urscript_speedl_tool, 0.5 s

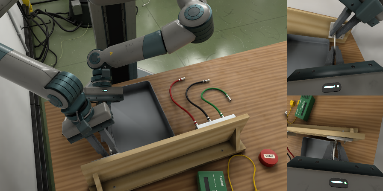R -96 695 342, 36 91 -19, -90 29 -32, 21. L -120 718 409, 11 49 -86, -89 -34 -31, 6. Base. Camera 1578, 0 77 63, 100 0 0

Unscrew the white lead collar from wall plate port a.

speedl(in_tool([-0.007, 0.001, 0.009, 1.03, 0.00, 0.32]), a=5) # right
rq_move(240) # right
speedl(in_tool([0.000, 0.000, 0.000, 0.00, 0.00, 0.00]), a=5) # left
rq_move(255) # left
set_base([0.000, 0.000, 0.000])
